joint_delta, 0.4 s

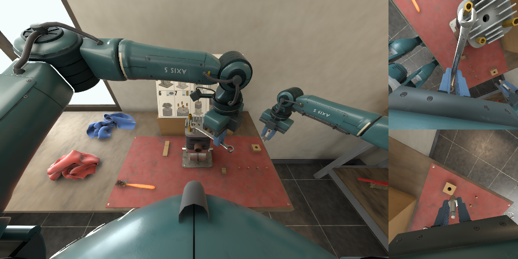R joints 73 53 -83 81 -99 82 -102, 515 -343 127, 0 0 -100, -77 -64 0, 19. L joints 104 3 -96 94 -75 84 136, 367 -78 276, -1 -1 -100, 72 -70 0, 12. Torso joints 446. Base. Head 0 46. Camera 110 -1 589, 70 0 -72, 0 -100 0

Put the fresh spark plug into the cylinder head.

R566571528591541592292490 L482488483499480479508488 B500500500
